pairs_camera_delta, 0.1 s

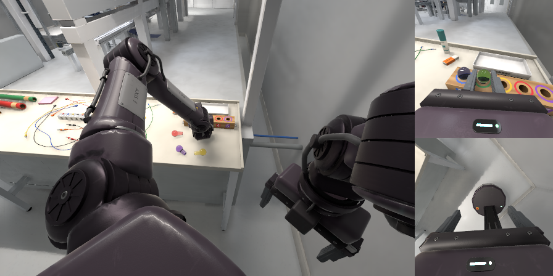R 158 163 321, 0 72 70, 64 53 -55, 110. L -37 -118 869, -7 -43 90, 100 -5 6, 30. Camera 584, 0 -72 -70

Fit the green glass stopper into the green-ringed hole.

R: position x=+0 y=+0 z=+0 rotation rx=+0.1 ry=+0.0 rz=+0.0 | L: position x=+0 y=+5 z=+4 rotation rx=-0.1 ry=+0.1 rz=+0.0 grip=-30
